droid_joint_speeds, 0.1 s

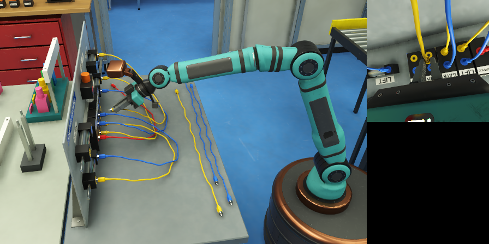R joints -5 19 84 22 24 -26, 1020 122 978, 79 22 -57, -27 96 0, 14. Camera 617 1256 1803, 9 -79 -61, -99 -11 0

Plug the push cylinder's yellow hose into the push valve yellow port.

[-0.01, 0.13, -0.05, 0.04, -0.08, -0.04, 1.00]
